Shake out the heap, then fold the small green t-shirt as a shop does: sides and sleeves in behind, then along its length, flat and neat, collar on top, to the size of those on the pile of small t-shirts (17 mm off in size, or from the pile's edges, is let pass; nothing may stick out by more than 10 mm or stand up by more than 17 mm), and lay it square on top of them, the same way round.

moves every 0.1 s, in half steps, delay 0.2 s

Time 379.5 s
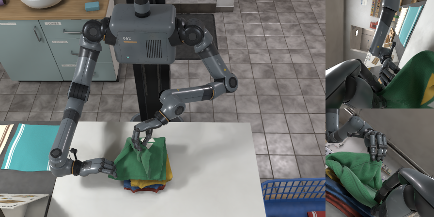C553 R438801397572569496569428496000t518536624i524551621m506548618r486566621e394773483 L468778414477572434594534505000t515463624i524449625m506448626r487452621e566778499

R516478500500498509500 L503500504
R519478499502498510500
R522480501502498510500 L504500502
R525482500499498511500
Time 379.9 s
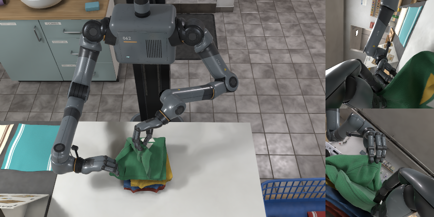C553 R441797397567574497574433497000t518536624i524551621m506548618r486566621e393774483 L468778415477572434594534505000t515463624i524449625m506448626r487452621e566778500

R527482501499498511500 L503500504
R527486501502498510500 L503500504
R528492499502500510500 L504500502
R528498499499500511500 L504500502
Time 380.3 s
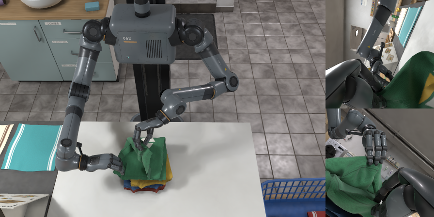C553 R446793397561579498579439498000t518536624i524551621m506548618r486566621e394773483 L469778415477572434594534505000t515463624i524449625m506448626r487452621e567778500

R527502501499498511500
R526504502499498511500 L501500503
R527504501501498512500 L503500504
R525504500501498512500
